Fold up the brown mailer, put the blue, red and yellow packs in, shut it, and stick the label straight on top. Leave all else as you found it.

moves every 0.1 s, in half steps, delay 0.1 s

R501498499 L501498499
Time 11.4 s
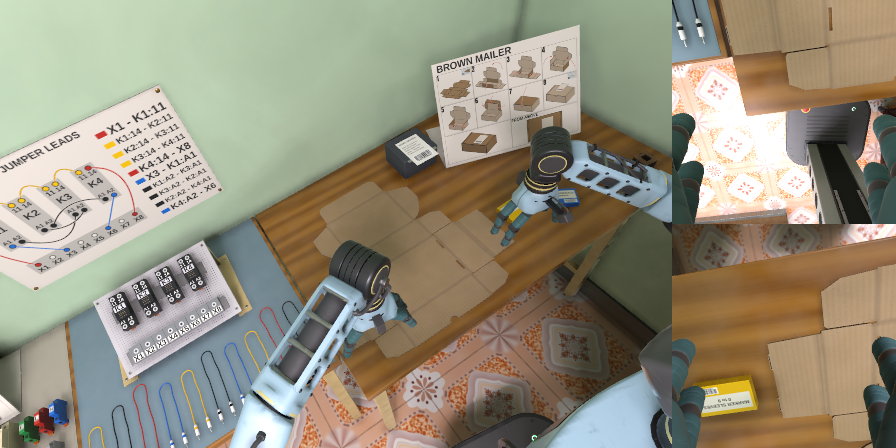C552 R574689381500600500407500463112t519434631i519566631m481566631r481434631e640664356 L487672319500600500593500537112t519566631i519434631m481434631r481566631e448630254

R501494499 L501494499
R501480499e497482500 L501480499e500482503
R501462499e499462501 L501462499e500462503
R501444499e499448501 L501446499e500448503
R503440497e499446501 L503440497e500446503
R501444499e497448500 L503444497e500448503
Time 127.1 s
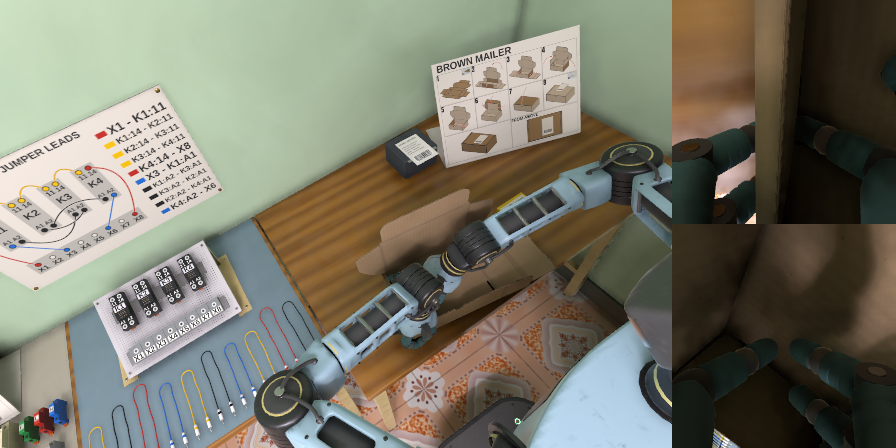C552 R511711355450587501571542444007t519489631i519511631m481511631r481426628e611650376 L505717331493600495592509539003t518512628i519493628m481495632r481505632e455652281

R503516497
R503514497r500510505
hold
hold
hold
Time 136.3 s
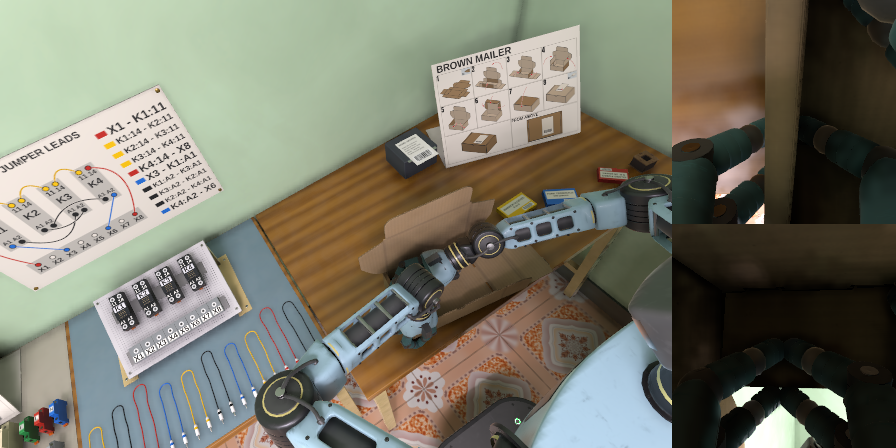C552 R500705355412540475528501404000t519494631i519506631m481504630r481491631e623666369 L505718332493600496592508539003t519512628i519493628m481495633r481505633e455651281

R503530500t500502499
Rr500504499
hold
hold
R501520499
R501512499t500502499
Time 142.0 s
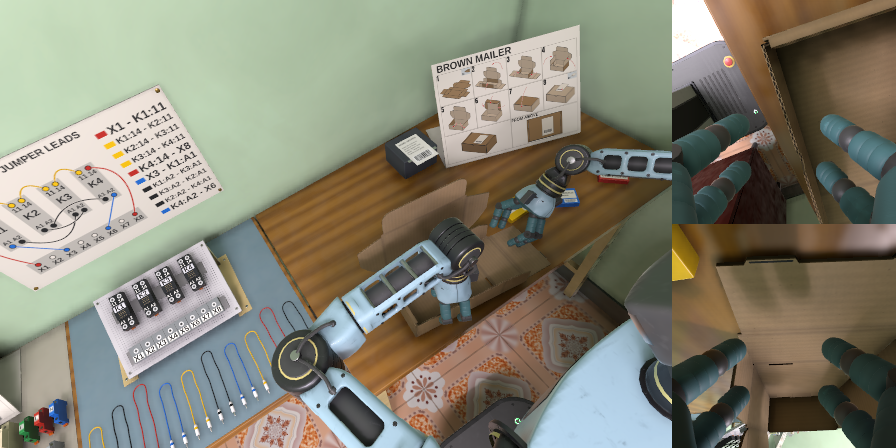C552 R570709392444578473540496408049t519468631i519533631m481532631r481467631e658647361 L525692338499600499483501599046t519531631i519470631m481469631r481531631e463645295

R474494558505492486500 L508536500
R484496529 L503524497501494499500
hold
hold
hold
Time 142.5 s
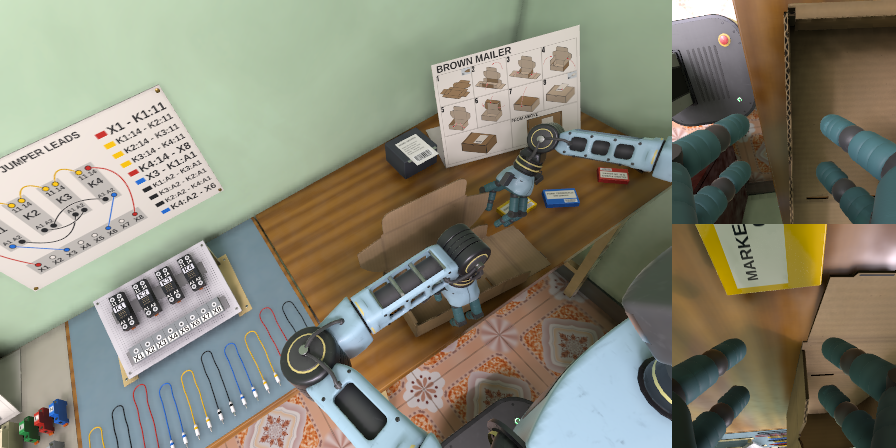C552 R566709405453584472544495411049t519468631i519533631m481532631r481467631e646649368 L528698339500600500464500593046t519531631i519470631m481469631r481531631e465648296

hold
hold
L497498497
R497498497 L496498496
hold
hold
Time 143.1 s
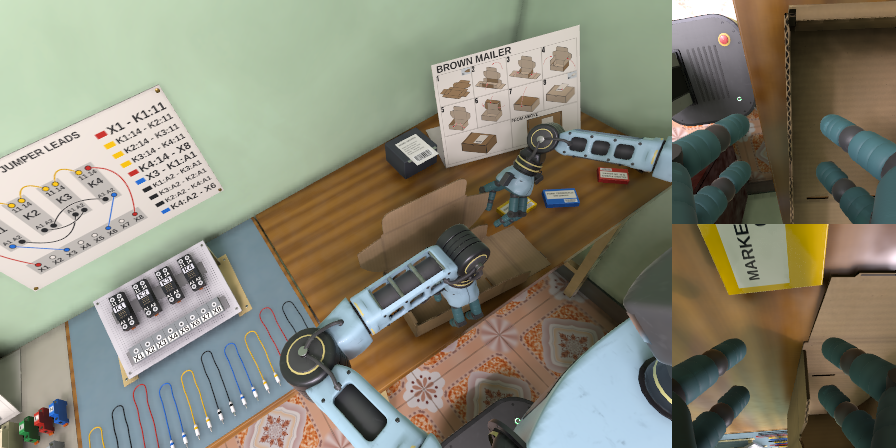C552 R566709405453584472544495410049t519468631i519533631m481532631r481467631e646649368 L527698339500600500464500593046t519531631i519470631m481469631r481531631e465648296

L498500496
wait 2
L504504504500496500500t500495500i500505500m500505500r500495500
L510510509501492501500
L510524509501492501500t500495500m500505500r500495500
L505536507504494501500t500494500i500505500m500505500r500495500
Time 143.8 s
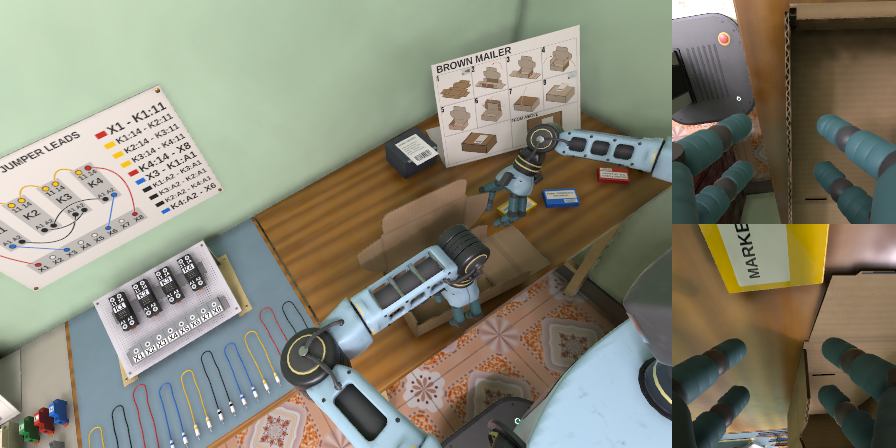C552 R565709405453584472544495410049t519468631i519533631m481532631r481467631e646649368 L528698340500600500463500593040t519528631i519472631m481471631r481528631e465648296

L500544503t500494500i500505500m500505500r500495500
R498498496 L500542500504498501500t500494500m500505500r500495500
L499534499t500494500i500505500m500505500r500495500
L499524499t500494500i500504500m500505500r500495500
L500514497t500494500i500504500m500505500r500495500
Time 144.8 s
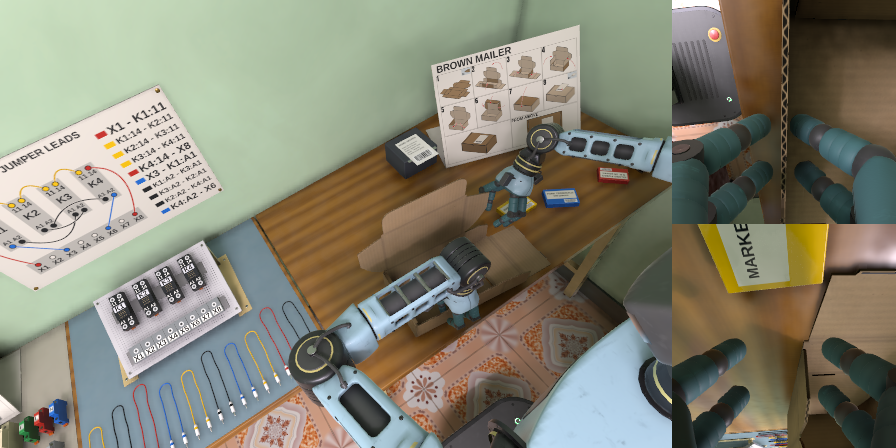C552 R565709405453584472544495410049t519468631i519533631m481532631r481467631e646649368 L529709341498600502460497592010t519510631i519484631m481485631r481515631e467653296

Li500504500m500505500r500495500
L500502497i500504500m500505500r500495500
Li500504500m500501500r500495500
Lt500499499i500502500m500500499r500495500
Lt500491496i500510496m500512495r500490495
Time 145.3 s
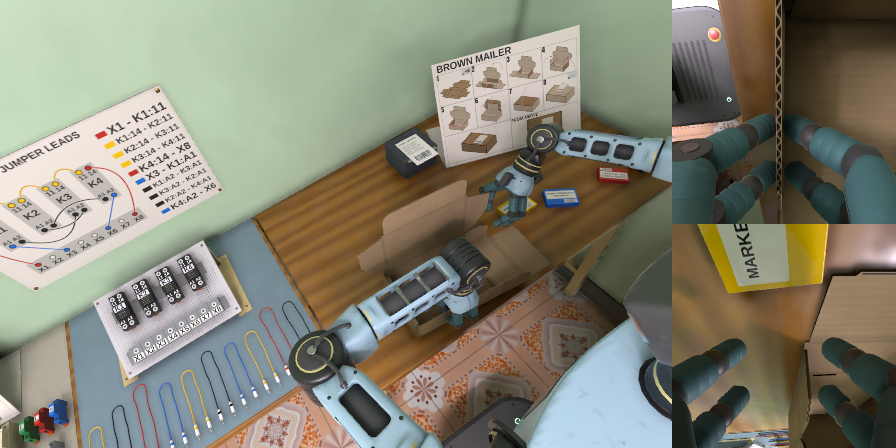C552 R565709405453584472544495410049t519468631i519533631m481532631r481467631e646649368 L529709341498600502460497592001t519506632i519489631m481490632r481508631e466653296

Lt500483491i500521489m500524488r500480488
L498500496501498501500t500478487i500529482m500531481r500473481
L497498492503496500500
L497498486503492500500t500480488i500528482
L495498482500488500500r500475483
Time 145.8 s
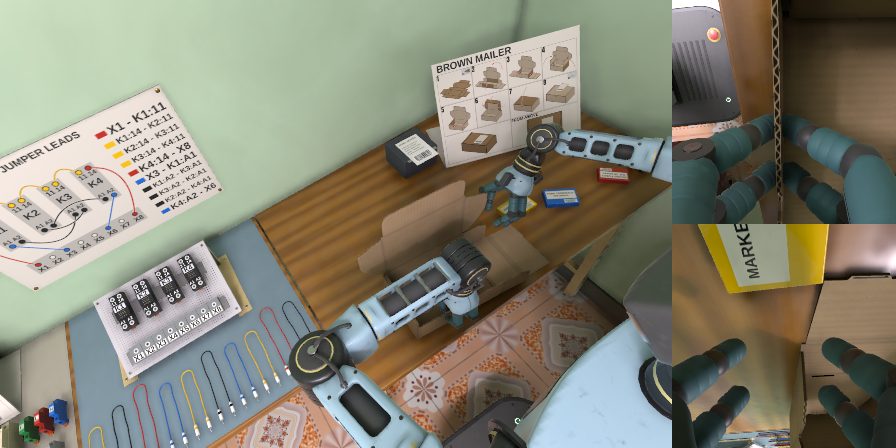C552 R565709405453584472544495410049t519468631i519533631m481532631r481467631e646649368 L528709341498600503459496591000t519504631i519491630m481492631r481504630e466653296

R494502497 L496500480500486500500
R490508496 L495500482500486500500
R483512498 L495498485500490500500
R480516498 L495498487500492500500
R477516498 L497502492
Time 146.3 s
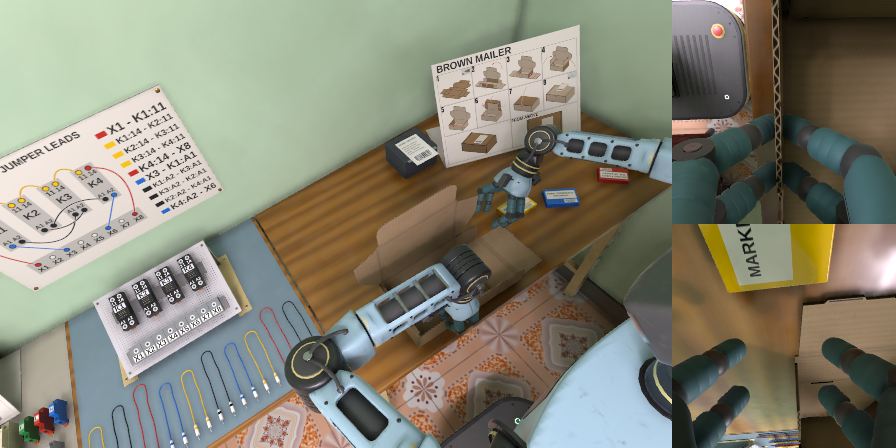C552 R564710405453584472544495410049t519468631i519533631m481532631r481467631e645650369 L528709338498600503451496587000t519504631i519491630m481492631r481504630e465653294

R480516498 L498508493
R483512498 L498510496
R487510496 L498512496
hold
hold
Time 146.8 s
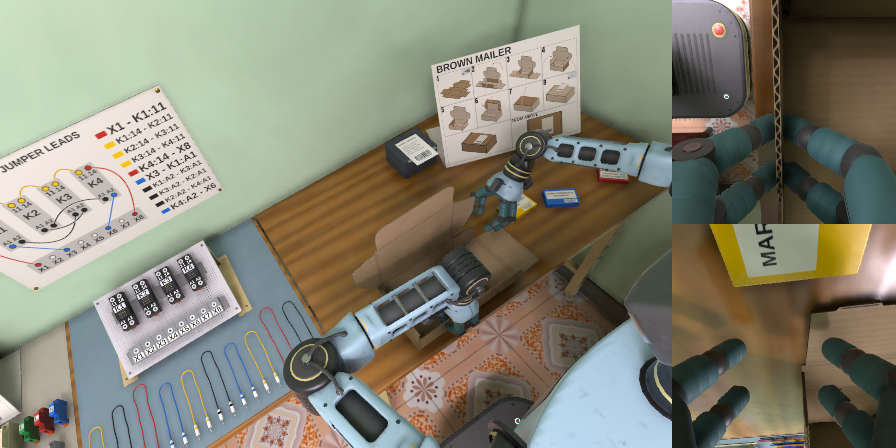C552 R560713405453584472544495411049t519468631i519533631m481532631r481467631e641652370 L527709337498600503450496586000t519504631i519491630m481492630r481504630e464654293

R499500499
hold
hold
R485498489
R469498477
R452498461500498500500 L500512494
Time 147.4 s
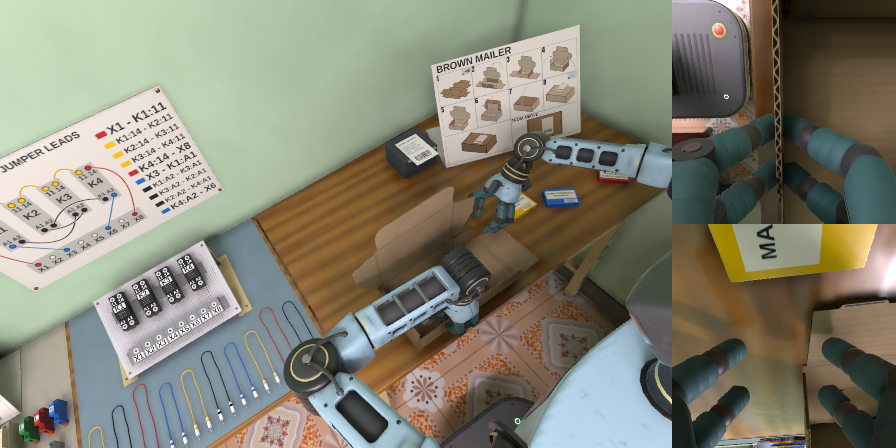C552 R559714404453584472544495410049t519468631i519533631m481532631r481467631e641652370 L527709337498600503450496586000t519504630i519491630m481492630r481504630e464654293

R447498448
R463498434
R485498424
R511498417
R523498418497502500500
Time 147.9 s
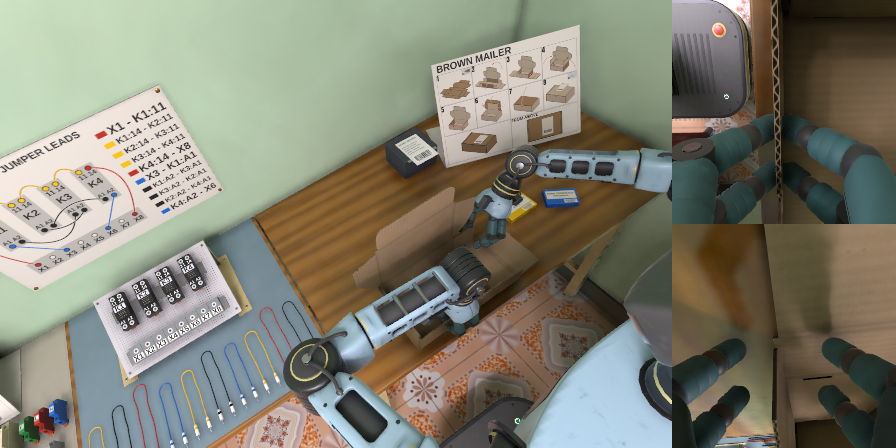C552 R551714392453584472545495411049t519468631i519533631m481532631r481467631e641653370 L527709337498600503450496586000t519504630i519491630m481492630r481505630e464654294

R518496419496506499500
R502498418493510496500
R478496420491512495500r500502500
R457496428491512495500r500503500
R444496443491512495500r500504500
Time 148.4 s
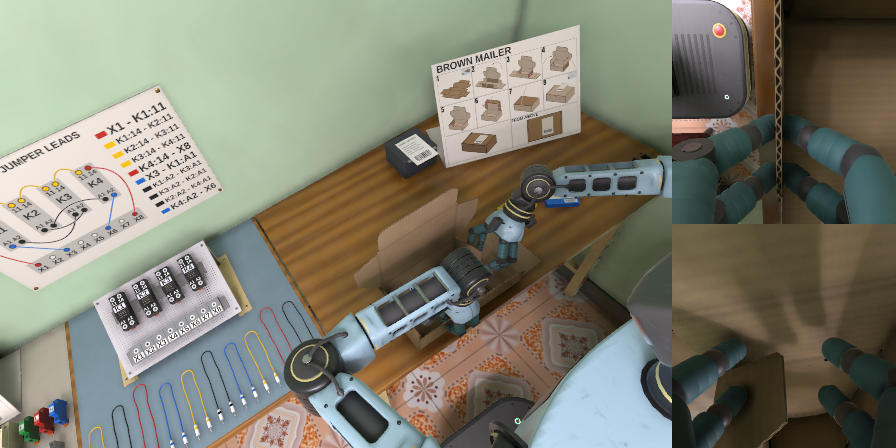C552 R552713375453584472539491408049t519468631i519533631m481532631r481465631e649651366 L528709337498600503450496586000t519504631i519491630m481492630r481504630e464654293

R439496455493512496500r500505500e457510520
R442496471493512496500e456508519 Le499498501
R456498486e464504516
R497500506501496501500
R541502524509484505500
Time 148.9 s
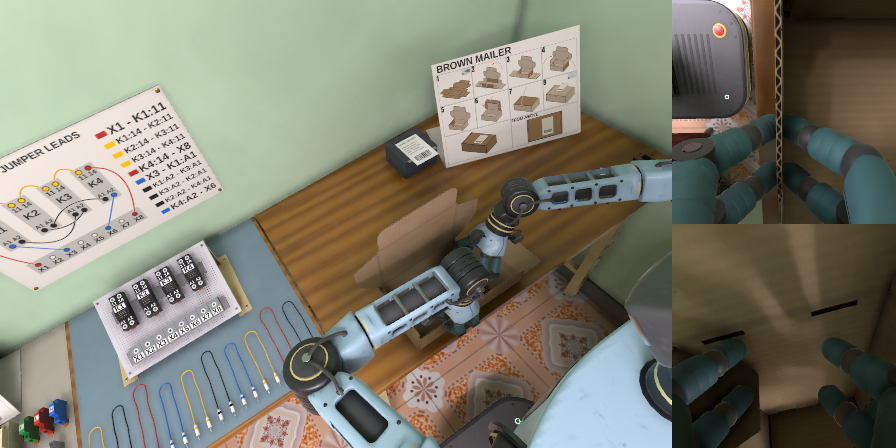C552 R541713368454584472531486406049t519468631i519533631m481532631r481470631e641653370 L527709337498600503450496587000t519504631i519491630m481492630r481504630e464653294

R578504545512478508500r500499500
R596504561513476509500r500498500
R603504568513478509500
R607504558513478507500r500498500
R608502518512480505500
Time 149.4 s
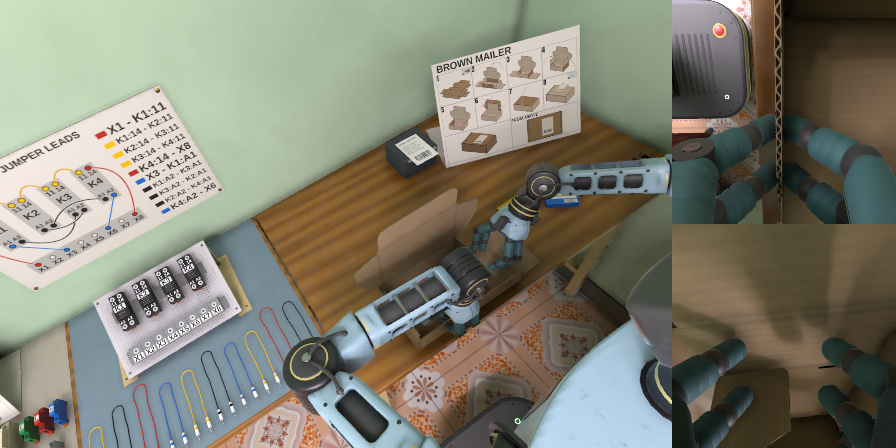C552 R558714379453583472546496411049t519468631i519533631m481532631r481469631e651650365 L527709337498600503450496587000t519504631i519491630m481492630r481504630e464653294

R604500473510482504500
R585500437
R558500425
R506500437500498500500
R460500458
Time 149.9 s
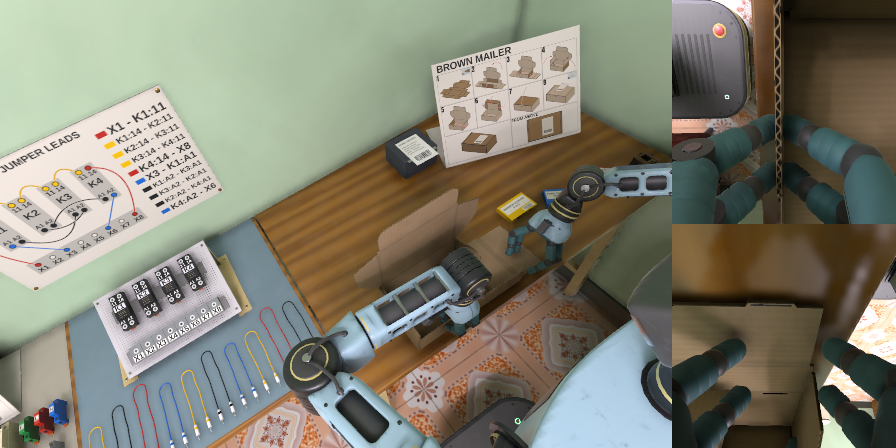C552 R577714371453584472554502416049t519468631i519533631m481532631r481468631e666642354 L528709337498600503450496587000t519504631i519491630m481492630r481504630e464653294

R432500492
R423498519
R422498540
R421496544
R418498525e434526542
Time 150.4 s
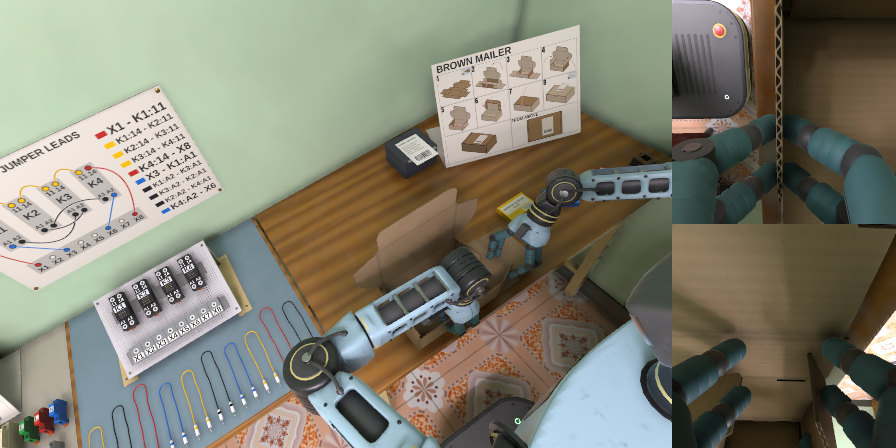C552 R563714373453584471554501416049t519468631i519533631m481533631r481468631e659647360 L527709337498600503450496587000t519504631i519491630m481492630r481504630e464653294

R414498497
R418498471
R426498456m500497500
R441498454
R457500458
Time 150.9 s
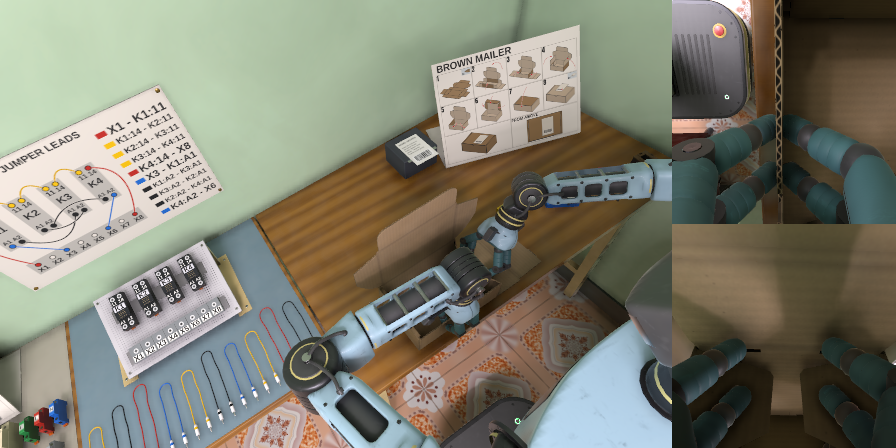C552 R547714371454584471554501416049t519468631i519533631m481532631r481468631e646653368 L527709337498600503450496587000t519504631i519491630m481492630r481504630e464653294

R478500471
R495500487
R517500505r500499501
R533500520
R548500528m500501501
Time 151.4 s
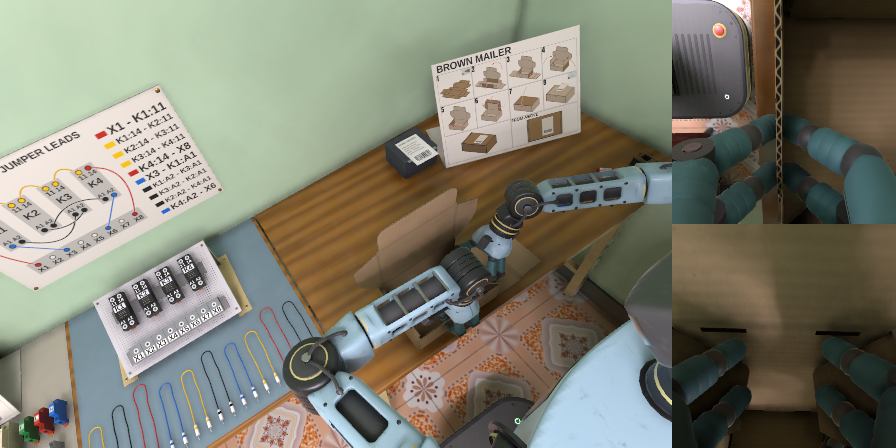C552 R544714367453584472554502416049t519468631i519533631m481530631r481468631e643654368 L527709337498600503450496587000t519504631i519491630m481492630r481504630e464653294

R555498532m500502501
R564490537r500499500
R570482542503496503500m500502500
R578474545513482515500
R584470545527464533500r500500499
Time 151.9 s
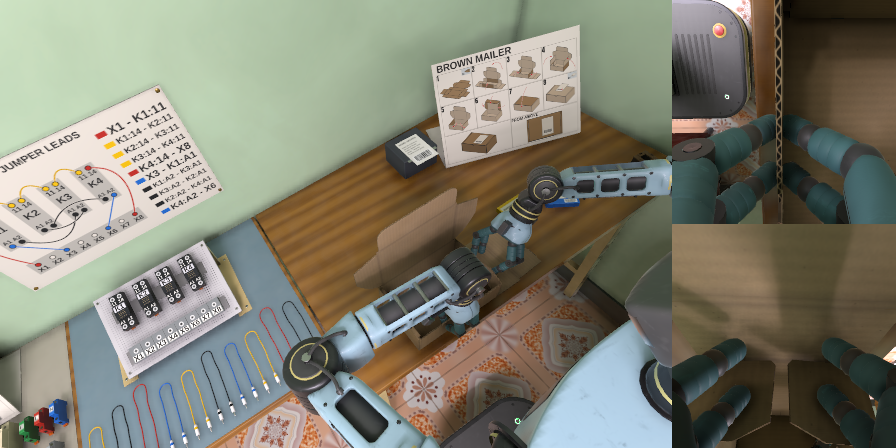C552 R557712375452583472555503417049t519468631i519533631m481532632r481467632e652650364 L527709337498600503450496587000t519504631i519491630m481492630r481504630e464653294

R575470536539446549500
R562474527546436559500
R549478521552430564500
R545480519552430567500
R545480519554430568500 L499508499500496500500
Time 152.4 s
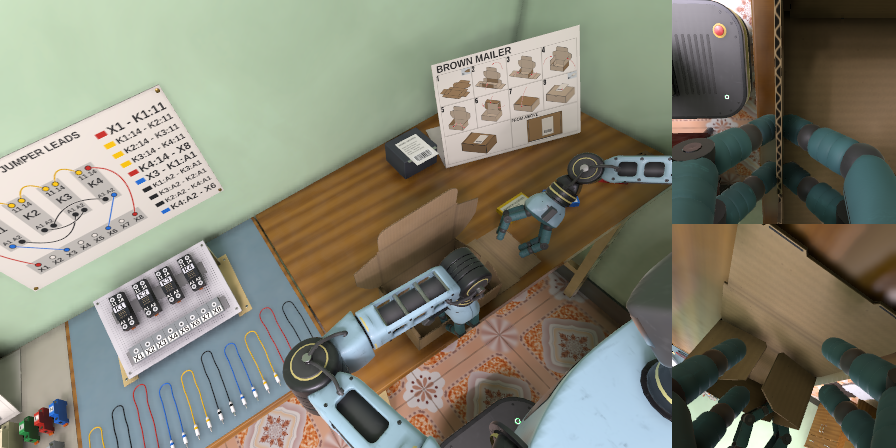C552 R572706382434570471573549452049t519468631i519533631m481533632r481468631e665643355 L527709337498600503450496587000t519504631i519491630m481492630r481504630e464653294

R545480519554428568500 L500506497
R543480518554428568500 L500500497
R542480519554428568500 L500494497499498499500
R540486515551434563500 L496486499497498492500
R537494510545440558500 L490474499495498485500
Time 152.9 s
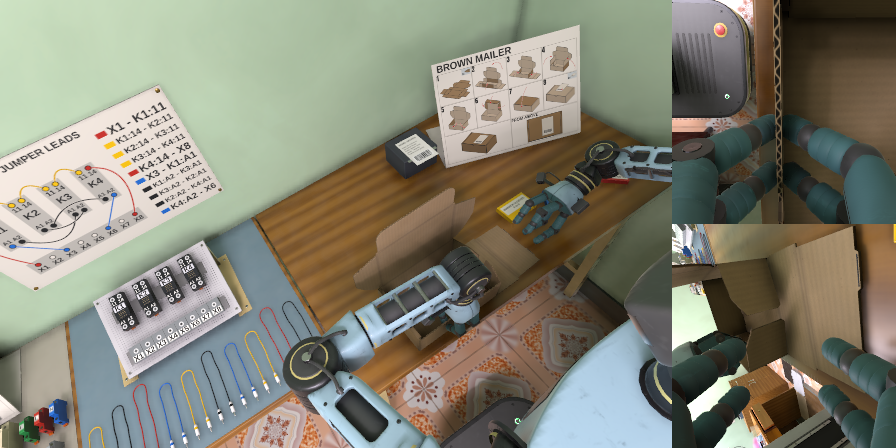C552 R581702387423547456546588514049t519468631i519533631m481533632r481468631e666644354 L528709337498600502449497586000t519504631i519491630m481492630r481504630e464653294

R530514497531458540500e475524518 L484466499495500479500
R519530488519474523500 L483462501493502478500
R509528487 L485466502493502478500
R505518491503496503500 L486474501494500483500
L492484500497500489500
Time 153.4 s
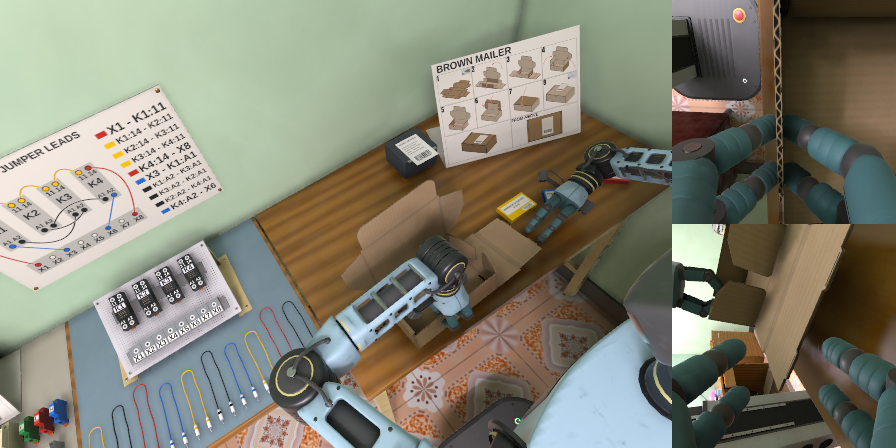C552 R586705386426538445518591539049t519468631i519533631m481533632r481468631e662649357 L525702337513599498450509586000t519504630i519491630m481492630r481505630e460652289

R500500497
hold
L500500497
hold
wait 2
R463500496475520480500t500502499i500496499m500496499r500503500
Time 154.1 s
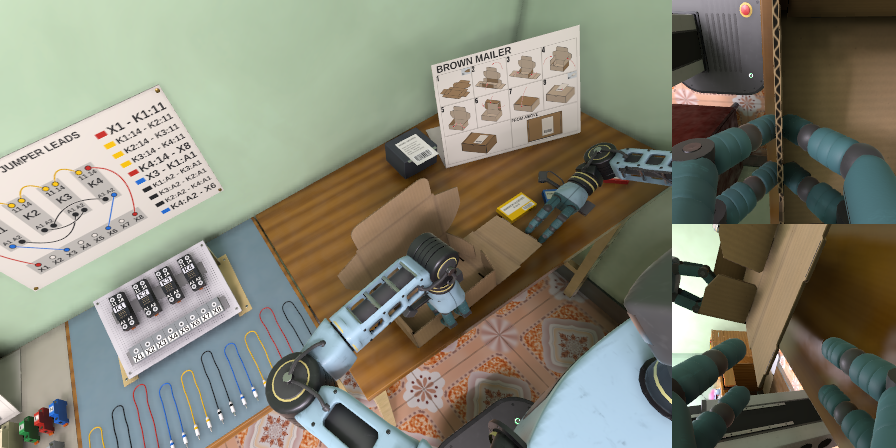C552 R587705386426538445518591538049t519468631i519533631m481533632r481468631e662649357 L524701337516599496450511586000t519504630i519491630m481492630r481505630e459651288

R429500495452538464500t500510498i500485497m500485497r500514498
R405494486445536477500t500503500i500495499m500494499r500505500
R403486476456522506500t500511498i500484496m500483496r500517496
R410486471474510525500t500498501i500504501m500504501r500497501 L500502497501500501500
R424490474487504526500 L503504497502500504500
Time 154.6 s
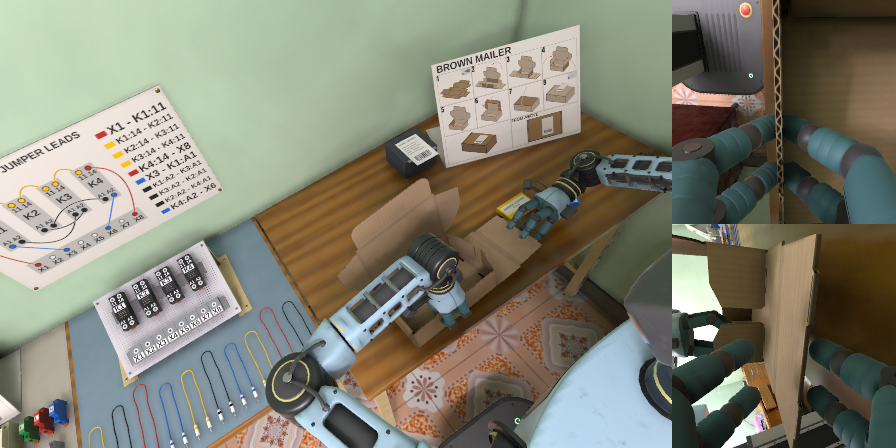C552 R573705384421533448533594509033t519474630i519523629m481523630r481477630e659652359 L524701337516599496450511586000t519504631i519491630m481492630r481505630e459651288

R444502478501502514500 L507512495503500508500
R463514485513500504500i500506502 L510518495505500513500
R478528485525498490500i500503501 L514528494508500518500
R488538486536498479500 L517534494509498522500
R489538485544498461500i500499500r500499500 L514536494508500521500
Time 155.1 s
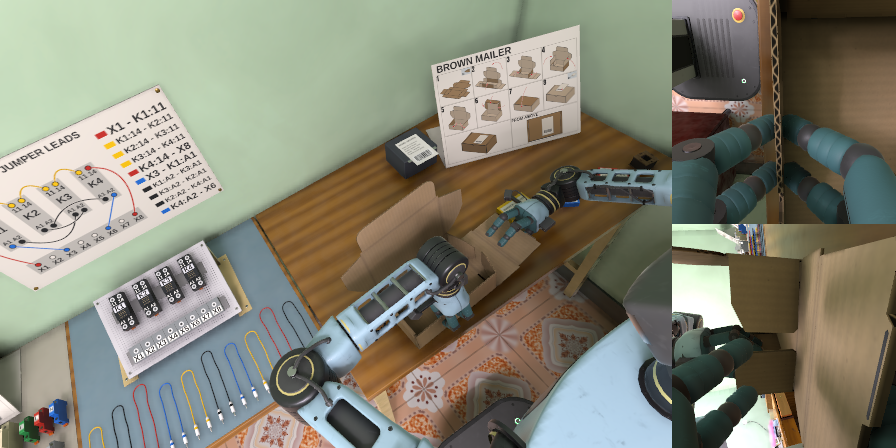C552 R561706380418525449524597509041t519472631i519530631m481528631r481473631e655657360 L525704337509600499449506586000t519504630i519491630m481492630r481505630e461652290

R488532484549500447500 L511532494506500517500
R482520484554504435500 L504522496503500511500
R479510484556506430500i500499499 L503516497
R480504487558508431500i500499499
R480502490554508435500i500499499
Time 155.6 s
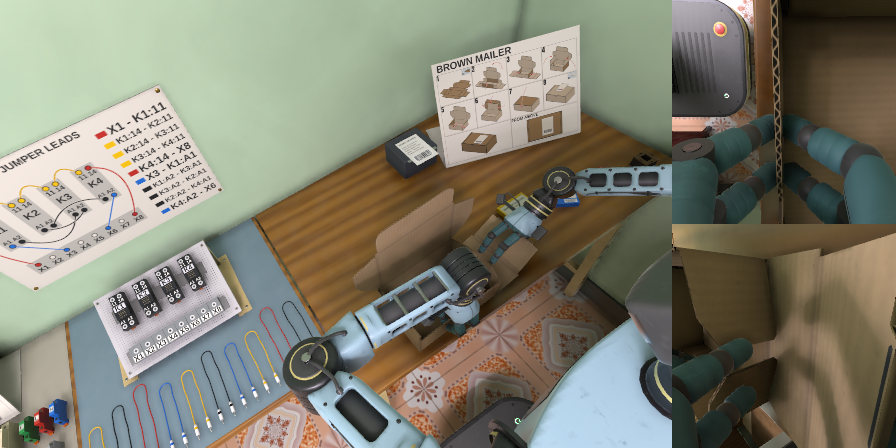C552 R559714378437569466557572540041t519472631i519529631m481528631r481472631e657650361 L528709337498600503448496586000t519504630i519491630m481492630r481505630e464653294

R481496494550510445500i500499500e453486536 L499510499
R481488494542510457500
R481476491533508473500m500501500
R484466488521504489500
R488460486504500504500
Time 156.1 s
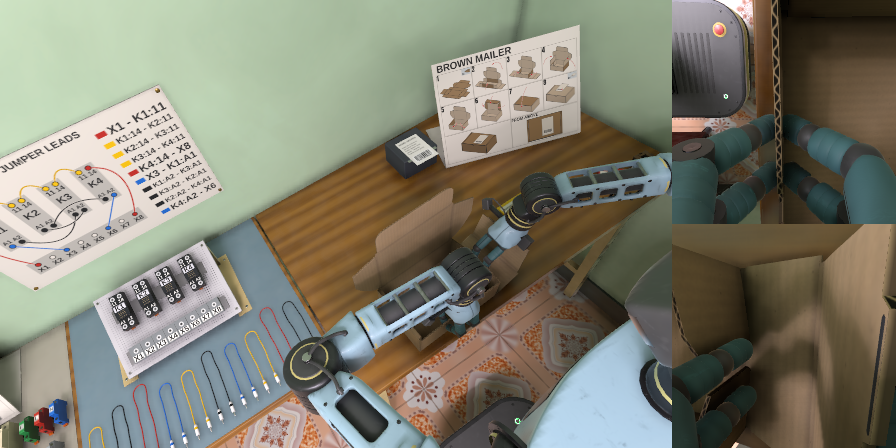C552 R556713377466594497579530553040t519472631i519528631m481528631r481472631e649647367 L527709337497600503448496586000t519504630i519491630m481492630r481505630e464653294

R490462488494496516500
R494472492m500501501
R496486496495498509500
hold
R499498499
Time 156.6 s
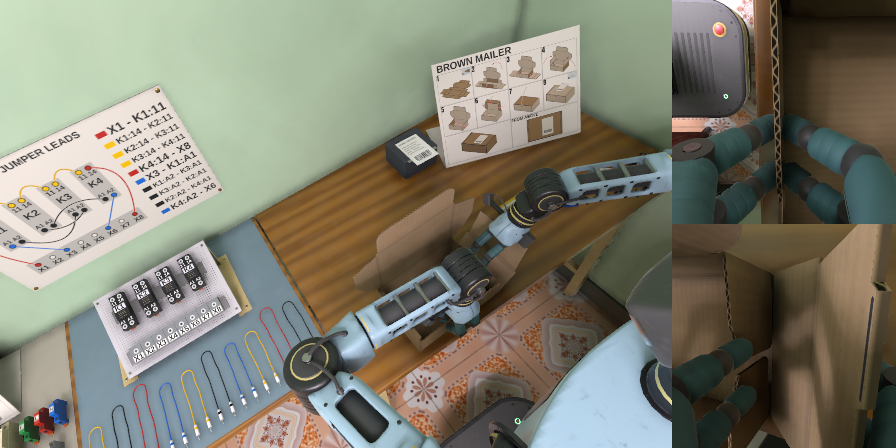C552 R554706375460592497576535554040t519472631i519529631m481529631r481472631e650645367 L528709337497600503448496586000t519504630i519491630m481492630r481505630e464653294

Rm500499500
R500498497497498503500t500494500i500505500m500505499r500494500
R505492494487494520500t500485500i500516500m500517499r500485500
R514486491475490542500i500518499m500519498
R522478491463486561500i500511500m500517499r500488500
